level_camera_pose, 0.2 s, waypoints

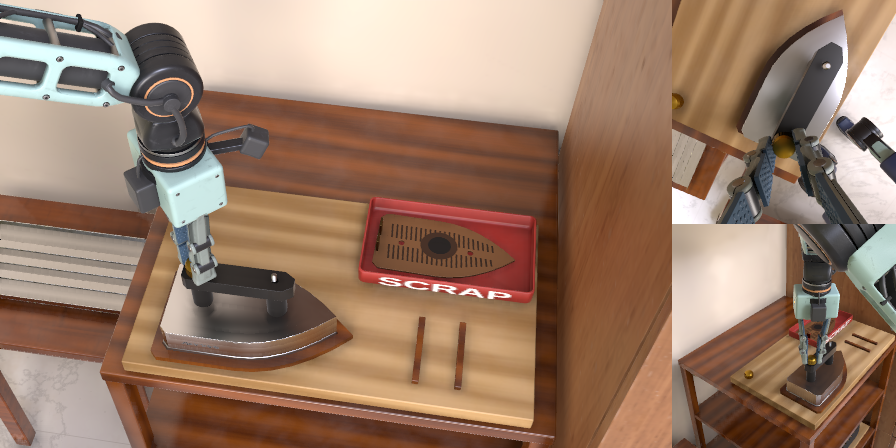R -153 842 611, 0 100 0, 55 0 -84, 22. Base. Camera 1751, 0 79 62, 100 -1 0
R462710403500600500555500416022 B500500500

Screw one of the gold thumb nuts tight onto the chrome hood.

R462711403500600500555500417037
